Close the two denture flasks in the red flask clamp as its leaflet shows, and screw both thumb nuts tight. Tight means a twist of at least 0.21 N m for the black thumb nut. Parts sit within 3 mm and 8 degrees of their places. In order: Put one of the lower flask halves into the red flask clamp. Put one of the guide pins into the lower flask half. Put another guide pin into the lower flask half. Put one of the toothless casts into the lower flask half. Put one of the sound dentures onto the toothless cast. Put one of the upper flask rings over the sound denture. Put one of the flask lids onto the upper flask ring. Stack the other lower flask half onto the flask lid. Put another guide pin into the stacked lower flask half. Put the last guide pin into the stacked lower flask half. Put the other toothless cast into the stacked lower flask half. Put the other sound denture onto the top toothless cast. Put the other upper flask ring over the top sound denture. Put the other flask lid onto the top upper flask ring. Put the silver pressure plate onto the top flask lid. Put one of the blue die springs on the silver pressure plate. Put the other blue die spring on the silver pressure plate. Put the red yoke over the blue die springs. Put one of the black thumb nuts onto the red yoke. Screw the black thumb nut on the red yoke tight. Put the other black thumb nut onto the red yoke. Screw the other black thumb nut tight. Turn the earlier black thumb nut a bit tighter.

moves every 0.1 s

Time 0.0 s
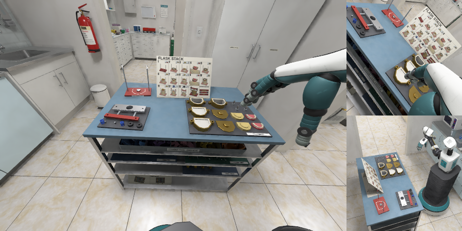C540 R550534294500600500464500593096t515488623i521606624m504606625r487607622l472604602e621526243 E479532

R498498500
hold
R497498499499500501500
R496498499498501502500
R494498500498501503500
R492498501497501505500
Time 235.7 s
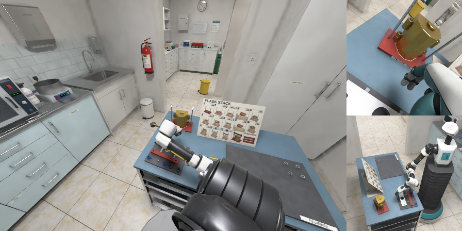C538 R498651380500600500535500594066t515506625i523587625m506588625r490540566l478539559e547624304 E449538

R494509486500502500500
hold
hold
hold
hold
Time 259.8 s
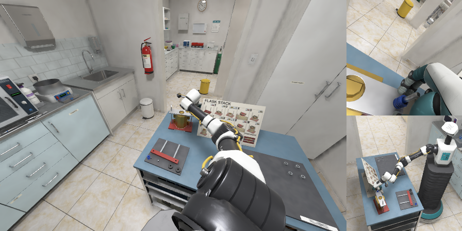C538 R537633431499600501541500591029t515525624i524569625m506569625r490540566l479539560e556593331 E449538

R500484498
R500470498
R499462498
R497463497
R489473495500497500500
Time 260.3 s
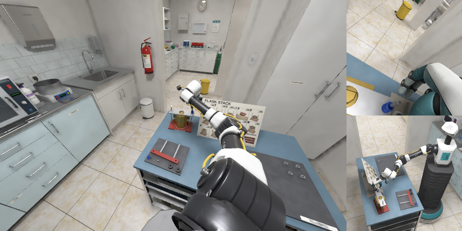C538 R537619431500600501541499591029t515525624i524569625m506569625r490540566l479539560e559586333 E449538

R479486492500494500500
R468500487500492500500
R459510482500489500500
R455516477499487500500
R457517473500486500500
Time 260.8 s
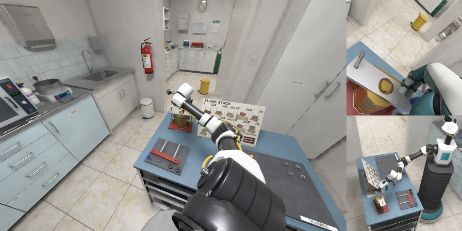C538 R519620424500600501524500597029t515525624i524569625m506569625r490540566l479539560e556592332 E449538

R460517468500486500500
R462517465500486500500
R465517462499486500500
R467517460499486500500
R468517460500486500500
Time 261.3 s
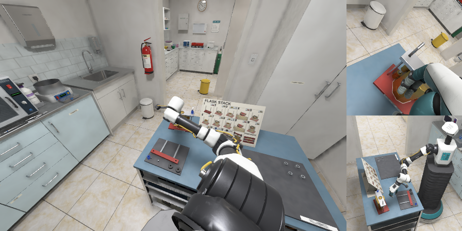C538 R499630405500600501498499600029t515525624i524569625m506569625r490540566l479539560e557602325 E449538

R467517459500486501500
R468517459499486501500
R468517459499486500500
R468517460500486500500
R467518459500486500500
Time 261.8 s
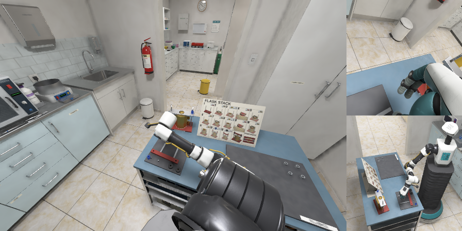C538 R481641381500600501470499595029t515525624i524569625m506569625r490540566l479539560e550618312 E449538

R468517460499486500500
R468517460499486500500
R468517460500486500500
R469516461500486500500
R474514467500489500500
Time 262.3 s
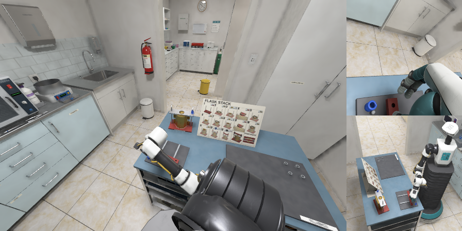C538 R464651360500600500446500584029t515525624i524569625m506569625r490540566l479539560e532633291 E449538

R481510475500492500500
R490505486500495500500
hold
hold
hold
